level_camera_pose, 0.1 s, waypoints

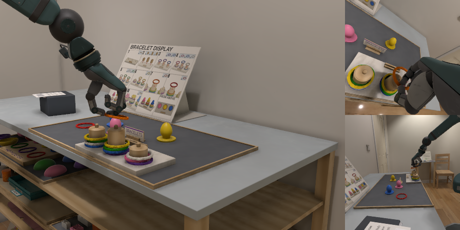R -164 219 902, -13 99 -5, 93 14 34, 0, tips 18 37 105, 19 54 108, 7 44 65. Base. Camera 1135, 0 23 97, 100 0 0
R459555476487599495593514534000t500500500i500500500m500500500 B500500500

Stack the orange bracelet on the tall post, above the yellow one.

R459555476486599495593515534000t500502499i500497498m500500501
